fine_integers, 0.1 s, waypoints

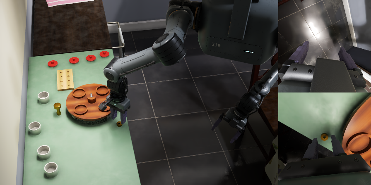R 337 -418 903, 0 0 -100, -24 -97 0, 41. L 161 34 789, 26 -38 -89, -15 -92 35, 94. Base. Camera 1464 86 2193, -69 -25 -68, -34 94 0
33675,-41756,90333,31168,-3862,35,4052,16135,3405,78890,27253,-1406,4096,9400,0,0,0

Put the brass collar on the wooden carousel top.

33667,-41757,89601,31182,-3859,30,4052,16151,3429,78966,27265,-1413,4128,9400,-4,-1,4
